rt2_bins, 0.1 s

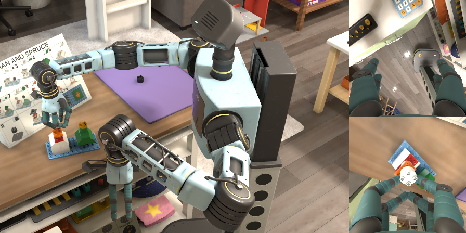R 580 -163 137, -14 0 -99, -53 -85 7, 23, tips 19 -18 129, 19 21 131, -19 5 126, -19 -5 126. L 369 324 287, 0 0 -100, 0 -100 0, 112, tips 19 66 131, 19 -66 131, -19 -66 131, -19 66 131. Base. Camera 350 1160 1231, -11 -77 -63, -99 11 3

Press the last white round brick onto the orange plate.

0 128 128 128 128 128 128 237 128 128 128 128 128 128 128 128 128 128 128 128 128 128 128 128 128 128 0 128 128 128 128 128 128 128 128 128 128 128 128 128 128 128
